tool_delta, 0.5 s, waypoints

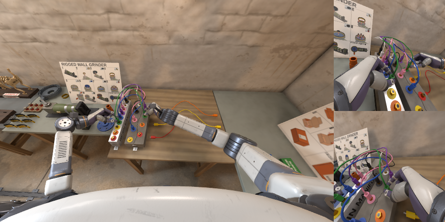R -140 564 437, -78 63 5, 4 -3 100, 2, tips 16 35 123, 16 58 125, 7 45 63, -10 43 56, -22 42 51. L -303 544 374, 83 56 0, -4 5 -100, 2, tips 16 -34 124, 16 -57 125, 6 -45 63, -10 -43 56, -22 -41 51. Base. Head 0 52. Camera 655, 0 78 62, 100 0 0

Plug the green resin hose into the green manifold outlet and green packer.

R501500500500499501505t501497500i500503500m500500500r500499500l501500500 L500499500499500499508t501505500i500496500m500500500r500500500l501501500 B500500500 E499500
